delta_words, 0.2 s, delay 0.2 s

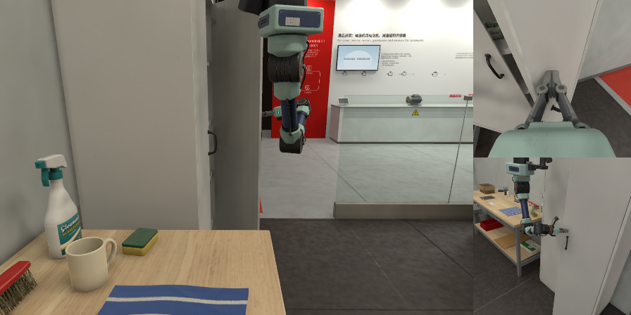R 127 190 1642, -92 21 33, 34 0 94, 0. Base. Camera 1357, 0 25 97, 100 0 0

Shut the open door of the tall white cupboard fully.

R left 81 near 54 ccw 3 open 1 B500500500
